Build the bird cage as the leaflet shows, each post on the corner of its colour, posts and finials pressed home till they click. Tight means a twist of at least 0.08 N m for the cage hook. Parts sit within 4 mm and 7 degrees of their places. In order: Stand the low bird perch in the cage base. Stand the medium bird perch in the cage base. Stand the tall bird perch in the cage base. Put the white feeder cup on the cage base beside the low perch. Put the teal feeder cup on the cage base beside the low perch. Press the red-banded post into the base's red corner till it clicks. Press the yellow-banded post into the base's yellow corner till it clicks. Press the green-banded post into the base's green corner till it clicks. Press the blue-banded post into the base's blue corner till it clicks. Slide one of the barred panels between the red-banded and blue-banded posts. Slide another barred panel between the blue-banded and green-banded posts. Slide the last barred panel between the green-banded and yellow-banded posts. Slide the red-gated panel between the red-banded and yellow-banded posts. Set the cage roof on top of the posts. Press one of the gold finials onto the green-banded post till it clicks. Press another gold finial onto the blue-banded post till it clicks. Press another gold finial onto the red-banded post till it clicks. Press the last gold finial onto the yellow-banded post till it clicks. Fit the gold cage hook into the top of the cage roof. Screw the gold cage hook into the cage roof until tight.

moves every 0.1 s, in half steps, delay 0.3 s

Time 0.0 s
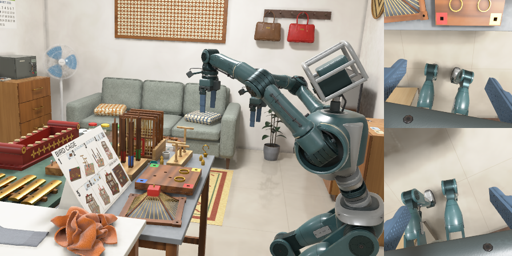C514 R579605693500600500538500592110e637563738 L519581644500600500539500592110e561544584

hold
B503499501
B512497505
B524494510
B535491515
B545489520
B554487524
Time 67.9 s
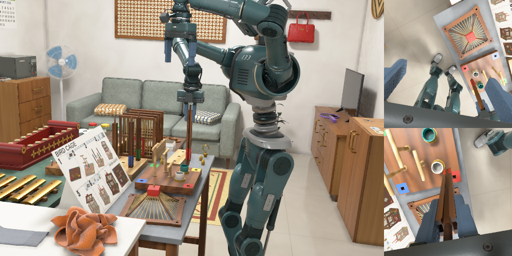C514 R503599646500600501598500483019e487515716 L490529573500600500434500575110e562492562

R499548494
R500526500
hold
hold
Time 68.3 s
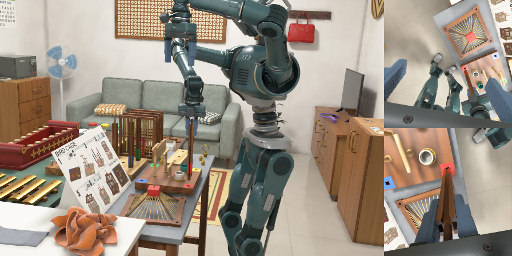C514 R503611642500600500598500483019e487524707 L490529573500600500434500575110e562492562

hold
R498502500
R496506499
R496510499
R498510500
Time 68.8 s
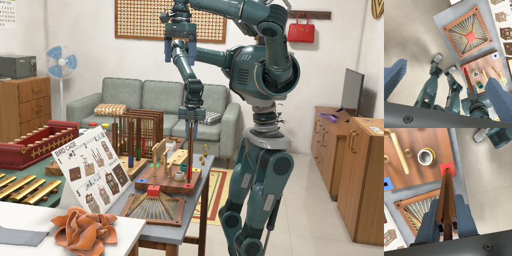C514 R503612642500600500598500483019e487524707 L490529573500600500434500575110e562492562

R500512500
R500512500
R500512500
R498510500
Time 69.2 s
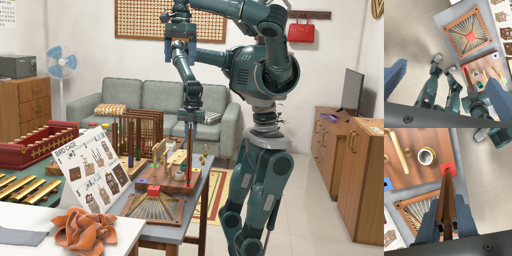C514 R503614641500600500598500483019e487526707 L490529573500600500434500575110e562492562

R498512500
R500512500
R500512500
R500510500
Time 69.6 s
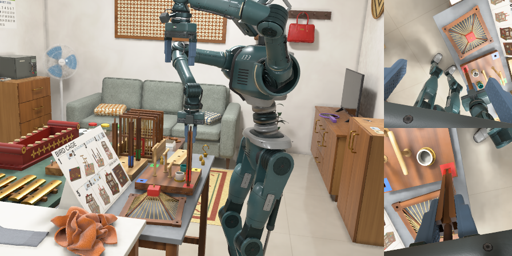C514 R502616641500600500598500483019e487527706 L490529573500600500434500575110e562492562

R500510500
R500512500
R500510500
R500510500
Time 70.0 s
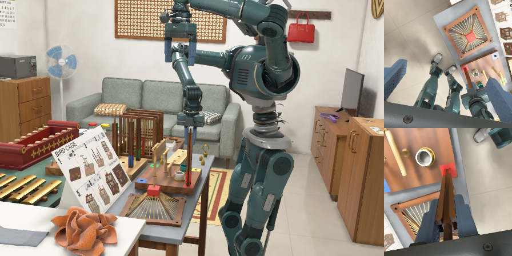C514 R503619641500600500598500482019e487529706 L490529573500600500434500575110e562492562

R500512500
R500516502
R500518502
R498520500
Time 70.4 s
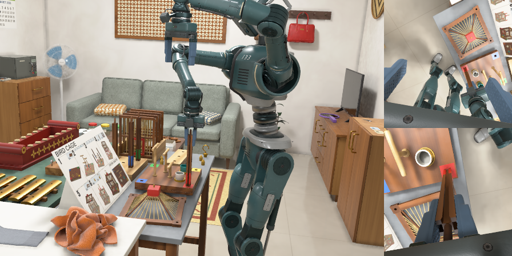C514 R503619641500600500598500482019e487529705 L490529573500600500434500575110e562492562

R498522500
R498500500
hold
hold
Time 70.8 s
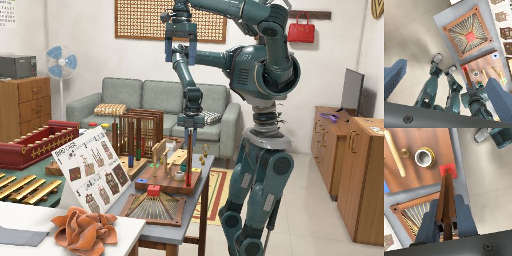C514 R503620641500600500598500483020e487530705 L490529573500600500434500575110e562492562

hold
hold
hold
R500498500
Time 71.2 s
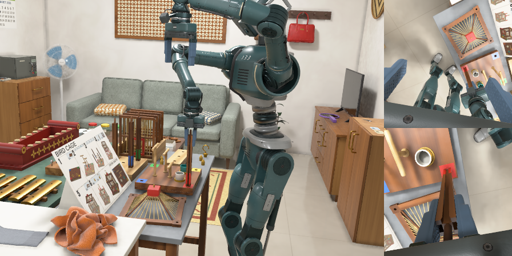C514 R503620641500600500598500483019e487529706 L490529573500600500434500575110e562492562

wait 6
R500498500500500500526
hold
hold
hold
hold
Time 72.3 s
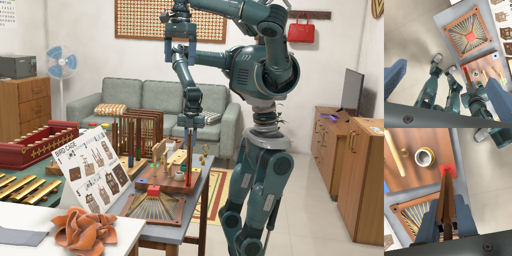C514 R503619641500600500598500482024e487529706 L490529573500600500434500575110e562492562

hold
R500490500
R500474500
R500456500
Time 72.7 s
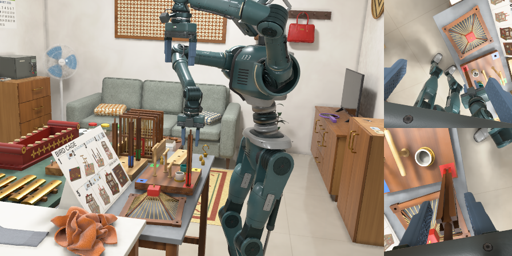C514 R503619641500600500598500482045e487529706 L490529573500600500434500575110e562492562

R500442500
R498432502
R498430502
R482436508
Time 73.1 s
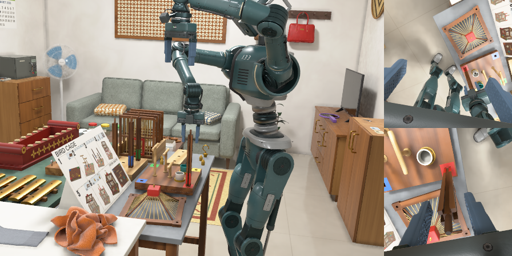C514 R503613641500600500598500483045e487524708 L490529573500600500434500575110e562492562

R457448519500500500500
R432458530498500500500
R416466538496500501500
R409474541496500501500
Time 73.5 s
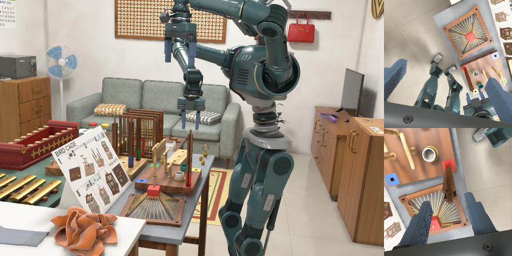C514 R498597643500600500598500483045e487518713 L490529573500600500434500575110e562492562

R406480543496500501500
R406488543496502501500
R404494544496502501500e497506542
R406498543496500501500
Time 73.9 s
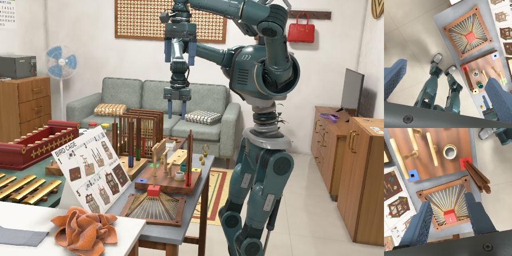C514 R482592651500600497598500483045e484517726 L490529573500600500434500575110e562492562

R404498542496500501500
R406502543496500501500
R404502544
R404504544498502502500
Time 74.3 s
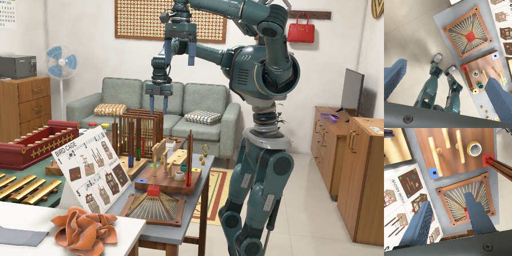C514 R462591660500600494598499482045e484520734 L490529573500600500434500575110e562492562

R404508544495502503500
R409516541
R409520541495500503500
R411524539496500501500
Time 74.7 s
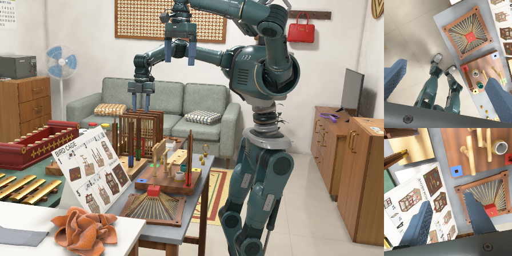C514 R439592671499600490598499481045e483525737 L490529573500600500434500575110e562492562

R416528536496502501500
R434524528
R452518520497500503500
R471510510
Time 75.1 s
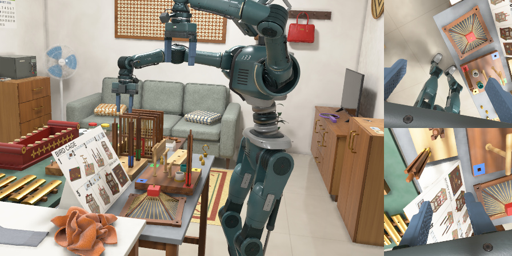C514 R423596679500599487598498481045e482534731 L490529573500600500434500575110e562492562

hold
R498502500
hold
hold
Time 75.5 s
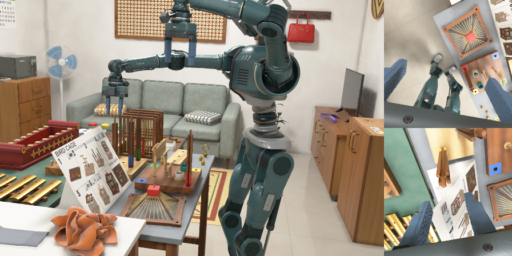C514 R415600683499599485598498481045e482538725 L490529573500600500434500575110e562492562

R501512504
R504528511
R504544519
R503552521500502500500
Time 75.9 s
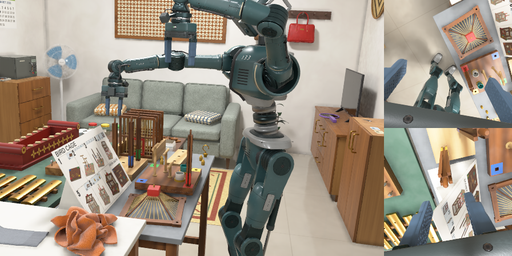C514 R415601683498599486598499481045e482538725 L490529573500600500434500575110e562492562

R505554513
R503548507
R500544500
R499542496
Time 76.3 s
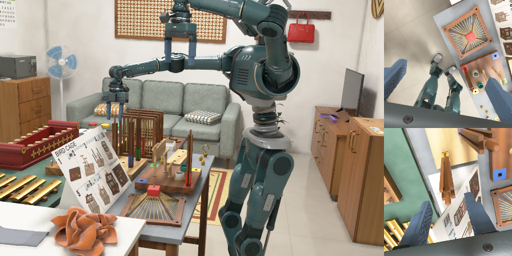C514 R415610687498599486598499480045e482543729 L490529573500600500434500575110e562492562

R499538496
R499532496
R498518498
hold
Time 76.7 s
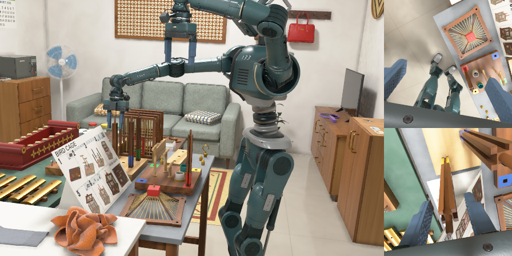C514 R416619687498599486598499480045e482548726 L490529573500600500434500575110e562492562

hold
hold
R500498500500500500460
R500500500500500500460
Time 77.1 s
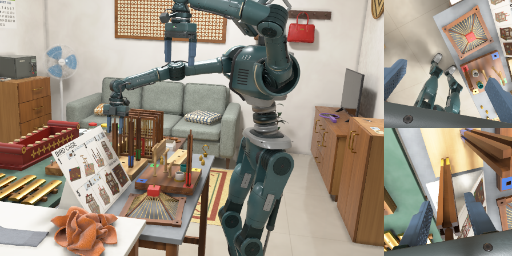C514 R416623686498599486598499480045e483550724 L490529573500600500434500575110e562492562

R500500500500500500460
hold
hold
hold
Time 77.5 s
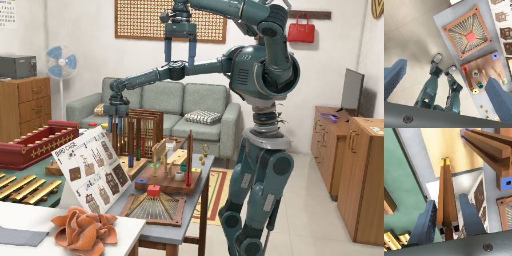C514 R416622686498599486598499480020e483550724 L490529573500600500434500575110e562492562

R500490500
R500470500
R500444502500496500500
R500422502500488500500
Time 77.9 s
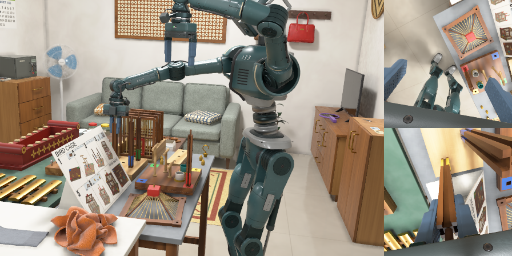C514 R416622686498599486598499480019e483549724 L490529573500600500434500575110e562492562

R499422524500478500500
R499450561500468498500
R497478594500464498500
R504494601500462500500
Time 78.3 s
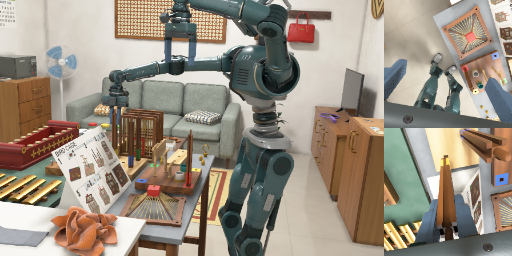C514 R415608688499599486599499488019e482541730 L490529573500600500434500575110e562492562

R522500585500462500500e508486584
R548500560500462500500e517478590
R573500529500462498500
R596500501500464498500
